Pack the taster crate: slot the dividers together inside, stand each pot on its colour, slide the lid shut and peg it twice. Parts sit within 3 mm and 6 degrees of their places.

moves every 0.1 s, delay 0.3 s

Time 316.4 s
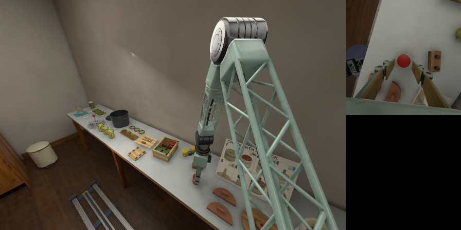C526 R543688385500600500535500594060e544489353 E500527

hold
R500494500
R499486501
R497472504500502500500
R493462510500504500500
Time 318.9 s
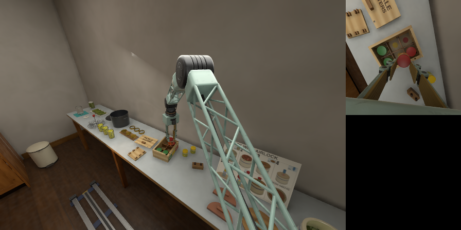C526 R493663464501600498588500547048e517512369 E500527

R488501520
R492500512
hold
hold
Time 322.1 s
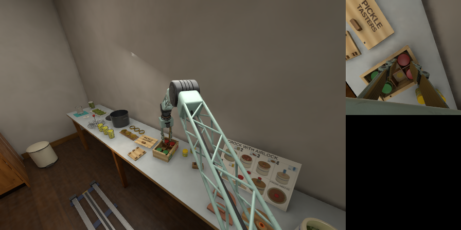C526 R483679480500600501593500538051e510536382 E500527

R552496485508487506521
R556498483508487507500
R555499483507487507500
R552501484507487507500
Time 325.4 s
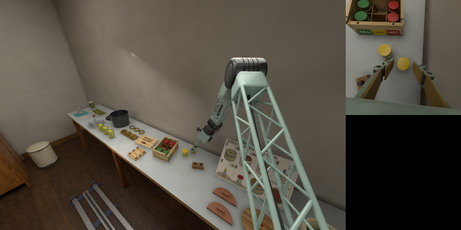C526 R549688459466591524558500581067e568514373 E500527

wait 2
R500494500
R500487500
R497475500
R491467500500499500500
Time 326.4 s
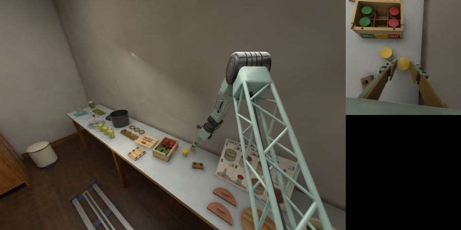C526 R548679459466591525558500581048e567508369 E500527

R450487500500497501500
R449490499500496501500
R448492499500496501500
R448494499500496501500
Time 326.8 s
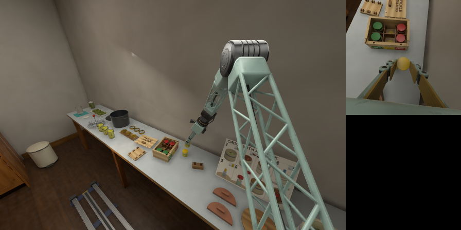C526 R532667459466591523554499584048e556501364 E500527

R451497499500497501500
R456498499500497502500
R464499500
R472499500501498501500
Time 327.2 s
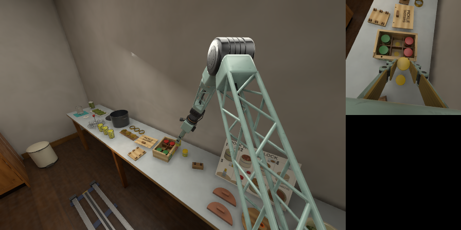C526 R510664459465591521550499587048e544499363 E500527

R481499500
R488499499500499501500
hold
hold
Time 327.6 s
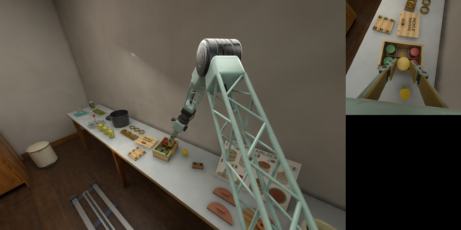C526 R495664459464591520547500588048e535500363 E500527

hold
hold
R500500500
hold
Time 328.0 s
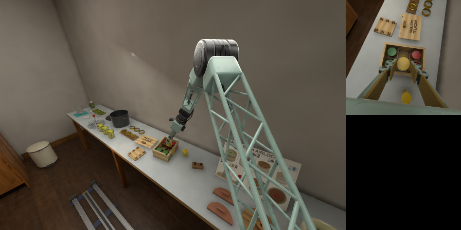C526 R492664459463591519546500589048e533501363 E500527

hold
R500505500
R500513500
R500525500
R501532500
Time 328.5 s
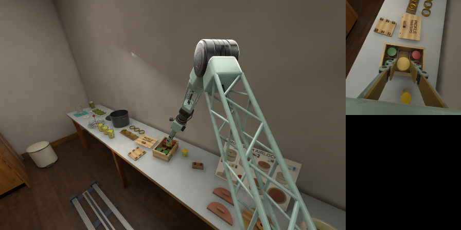C526 R492664459463591519546500589048e533501363 E500527

R501533500
R500529499
R500522500
R500518500
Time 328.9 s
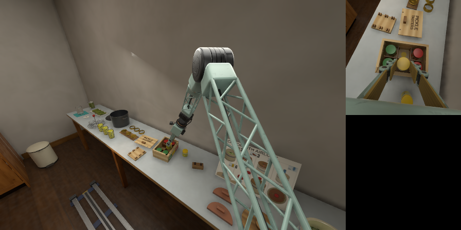C526 R492675459463591519546500589048e533506367 E500527

R500513500
R500510500
hold
R501502500
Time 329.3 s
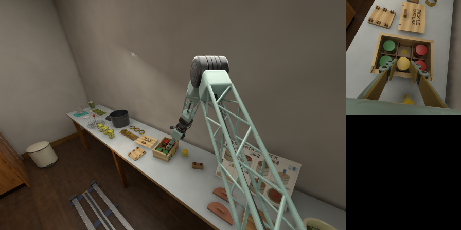C526 R492684459463591519546500589048e532513372 E500527

hold
hold
R500501500500500500510
R500501500500500500503
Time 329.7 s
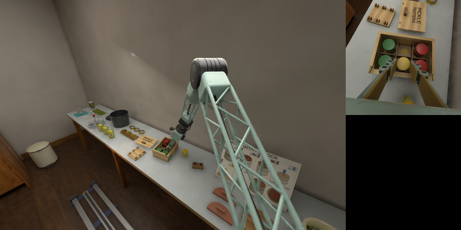C526 R492686459463591519546500589048e532514373 E500527

R500497500
R500492500
R501483499
R504477498
R513477497500502500500
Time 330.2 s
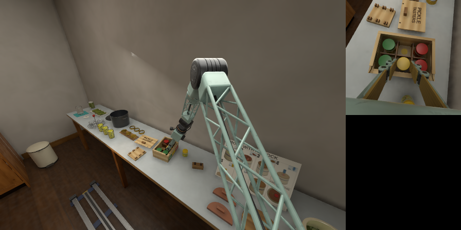C526 R492686459463591519546500589051e532514373 E500527

R527484494500503500500
R539493491500504500500
R548497489500505500500
R550500489499506500521
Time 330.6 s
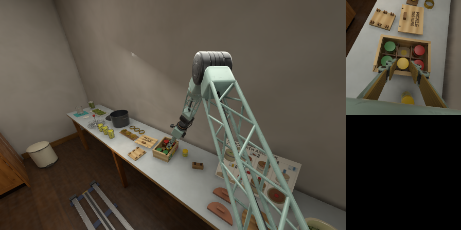C526 R494678458463591520547500588051e534508369 E500527

R549503489499506500500
R542505490499505500500
R534506491499503499500
R524507494499502499500
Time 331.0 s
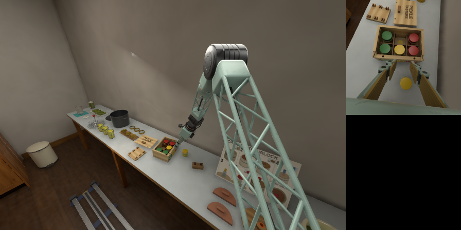C526 R512676454464590523554499584052e545503366 E500527

R515506496
R507505498
R502502499
hold
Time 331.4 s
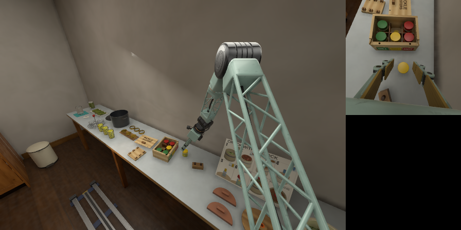C526 R527678451465590525558500581072e554503365 E500527

hold
hold
hold
R501505499
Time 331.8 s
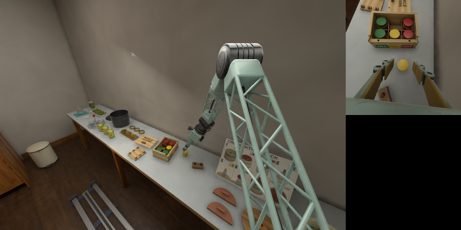C526 R529679450465590525558500581072e555503366 E500527

R501511499
R501518500
R500520500
R500517500
